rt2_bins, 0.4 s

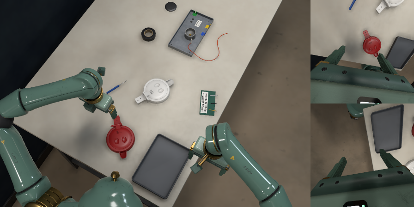R 484 -172 188, -10 4 -99, 9 100 3, 100. L 523 238 181, 5 -1 -100, -9 -100 1, 98. Camera 142 -178 1331, 37 20 -91, 41 -91 -3

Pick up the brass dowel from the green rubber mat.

0 130 133 127 138 171 91 49 165 71 111 123 100 82 63
